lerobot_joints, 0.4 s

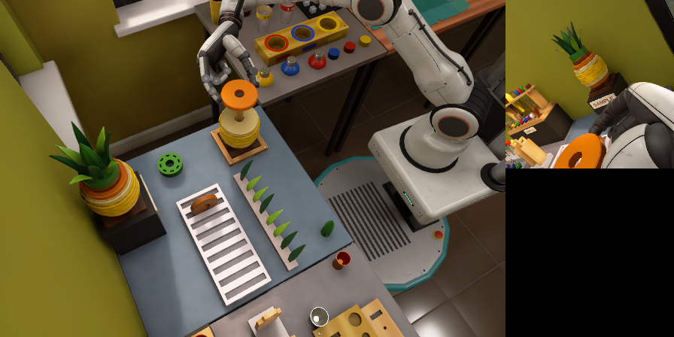R joints 55 49 70 21 127 -90, 554 -289 228, -9 95 -31, 100 10 0, 57, tips 21 14 177, 21 120 178, 9 64 89, -14 61 79, -31 59 72. Torso joints 461. Base. Camera 793 313 982, -22 -43 -88, -92 39 4
{"j1.pos": 55.0, "j2.pos": 49.0, "j3.pos": 69.6, "j4.pos": 21.1, "j5.pos": 127.3, "j6.pos": -90.1, "grip.pos": 42, "thumb_x.pos": 21.0, "thumb_y.pos": 13.6, "thumb_z.pos": 176.6, "index_x.pos": 20.8, "index_y.pos": 119.5, "index_z.pos": 177.9, "middle_x.pos": 9.3, "middle_y.pos": 63.8, "middle_z.pos": 89.2, "ring_x.pos": -14.3, "ring_y.pos": 60.8, "ring_z.pos": 79.4, "little_x.pos": -31.0, "little_y.pos": 59.2, "little_z.pos": 72.5, "t1.pos": 461.3, "forward.pos": 0.0, "left.pos": 0.0, "turn_left.pos": 0.0}

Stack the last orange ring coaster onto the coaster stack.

{"j1.pos": 55.0, "j2.pos": 50.2, "j3.pos": 69.7, "j4.pos": 21.4, "j5.pos": 126.7, "j6.pos": -90.8, "grip.pos": 30, "thumb_x.pos": 22.1, "thumb_y.pos": 35.6, "thumb_z.pos": 174.6, "index_x.pos": 22.7, "index_y.pos": 97.7, "index_z.pos": 176.0, "middle_x.pos": 9.3, "middle_y.pos": 63.9, "middle_z.pos": 89.2, "ring_x.pos": -14.8, "ring_y.pos": 60.7, "ring_z.pos": 79.2, "little_x.pos": -30.2, "little_y.pos": 58.9, "little_z.pos": 73.1, "t1.pos": 461.3, "forward.pos": 0.0, "left.pos": 0.0, "turn_left.pos": 0.0}
